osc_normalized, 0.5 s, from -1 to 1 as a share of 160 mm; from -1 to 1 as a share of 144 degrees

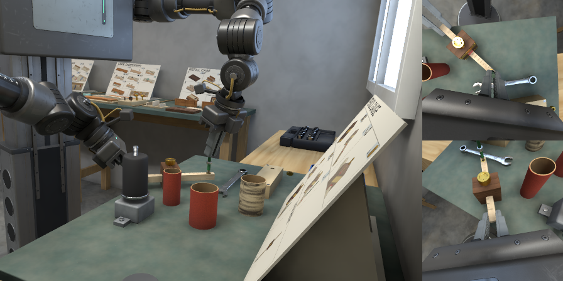R 367 25 31, 39 59 -71, 84 -55 1, 15. L 466 165 92, -34 2 -94, 6 100 0, 6. Camera 967 -461 306, -61 76 -23, 77 64 6

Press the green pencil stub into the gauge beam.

[0.000, 0.000, 0.000, 0.000, 0.000, 0.000, 1.00, -0.003, -0.002, -0.138, 0.000, 0.000, -0.003, 0.99]
